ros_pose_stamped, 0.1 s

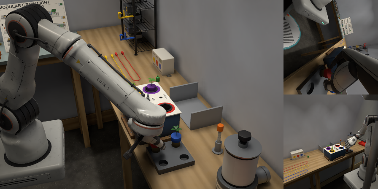R 518 -125 71, 50 21 -84, -38 93 1, 31, tips 21 30 177, 22 103 179, 9 62 105, -14 57 94, -30 55 84. Base. Camera 303 -970 800, 17 83 -52, 97 -22 -3
pose: {position: {x: 0.5181, y: -0.1251, z: 0.0714}, orientation: {x: -0.183, y: 0.942, z: 0.060, w: 0.275}}
gripper: {position: 0.0313}
thumb: {thumb_x: 0.0210, thumb_y: 0.0298, thumb_z: 0.1768}
index: {index_x: 0.0217, index_y: 0.1029, index_z: 0.1785}
middle: {middle_x: 0.0090, middle_y: 0.0619, middle_z: 0.1051}
ring: {ring_x: -0.0138, ring_y: 0.0568, ring_z: 0.0937}
little: {little_x: -0.0300, little_y: 0.0550, little_z: 0.0845}
base: {forward: 0.0000, left: 0.0000, turn_left: 0.000}

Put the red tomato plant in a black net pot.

pose: {position: {x: 0.5181, y: -0.1252, z: 0.0717}, orientation: {x: -0.183, y: 0.942, z: 0.059, w: 0.275}}
gripper: {position: 0.0298}
thumb: {thumb_x: 0.0210, thumb_y: 0.0328, thumb_z: 0.1768}
index: {index_x: 0.0212, index_y: 0.0995, index_z: 0.1785}
middle: {middle_x: 0.0088, middle_y: 0.0621, middle_z: 0.1049}
ring: {ring_x: -0.0139, ring_y: 0.0567, ring_z: 0.0937}
little: {little_x: -0.0303, little_y: 0.0553, little_z: 0.0836}
